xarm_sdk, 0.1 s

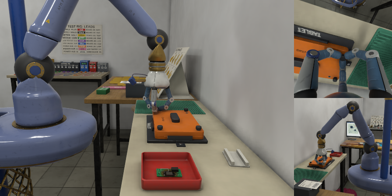R 444 80 829, 1 -2 -100, 26 97 -1, 10, tips 0 -13 130, 10 7 130, -12 5 130. Base. Camera 398 -673 1047, 1 98 -22, 100 -1 1
arm.set_servo_cartesian([443.9, 80.5, 829.4, -179.3, 0.7, 165.0])
arm.set_gripper_position(57)
arm.move_thumb(0.0, -13.2, 130.2)
arm.move_index(10.2, 6.9, 129.6)
arm.move_middle(-11.5, 5.5, 130.4)
base.move(0.0, 0.0, 0.0)

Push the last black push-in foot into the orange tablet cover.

arm.set_servo_cartesian([443.8, 80.5, 821.6, -179.2, 0.6, 165.0])
arm.set_gripper_position(0)
arm.move_thumb(0.0, -3.3, 125.1)
arm.move_index(-1.5, -1.3, 120.7)
arm.move_middle(2.1, -1.7, 121.1)
